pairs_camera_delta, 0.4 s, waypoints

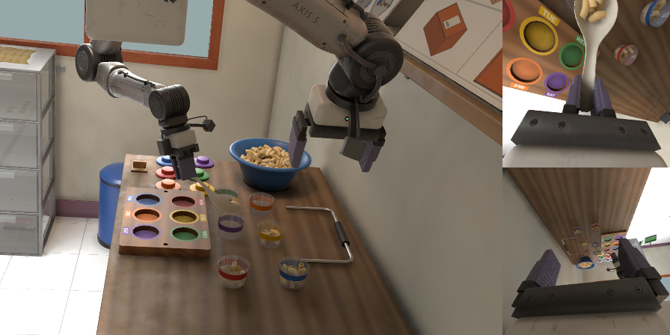R 113 -17 857, -18 74 65, -98 -6 -20, 94. L -157 14 1434, 20 96 21, 54 7 -84, 18. Base. Camera 775, 13 -91 -39

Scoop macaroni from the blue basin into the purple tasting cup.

R: position x=+0 y=+0 z=+0 | L: position x=-3 y=+6 z=-7 rotation rx=-0.7 ry=-0.4 rz=+0.2 grip=-18
